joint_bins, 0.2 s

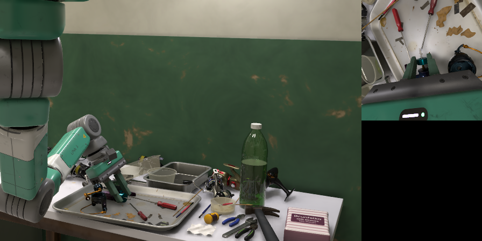R joints -50 28 35 87 -47 -102 -70, 513 108 780, 20 -47 -86, -93 20 -32, 27. Torso joints 116. Camera -611 -563 1236, 90 39 -17, 41 -91 3

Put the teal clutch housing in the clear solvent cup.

128 128 128 128 128 128 128 0 128
